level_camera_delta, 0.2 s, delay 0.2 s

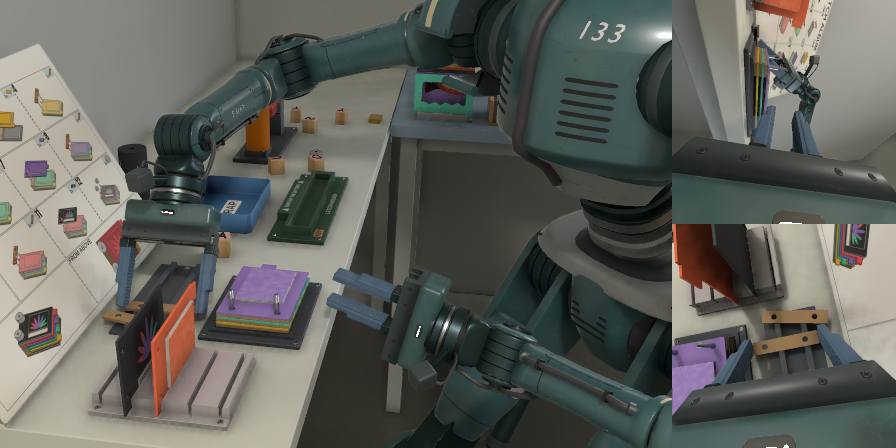R -205 492 841, -8 82 -56, -99 -1 13, 89. L 15 467 831, -91 -20 36, 21 -98 1, 24. Base. Camera 517, 1 42 91, 100 -2 0

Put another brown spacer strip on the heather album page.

R500496500500500500498 L511494486503502518500 B500500500
